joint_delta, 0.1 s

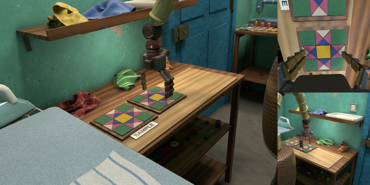R joints -24 34 35 80 0 31 -73, 580 250 803, 0 0 -100, 99 13 0, 128. Torso joints 261. Camera -150 893 1273, 72 -54 -43, -63 -77 -9

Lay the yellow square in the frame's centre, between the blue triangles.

R500500500500500500500504
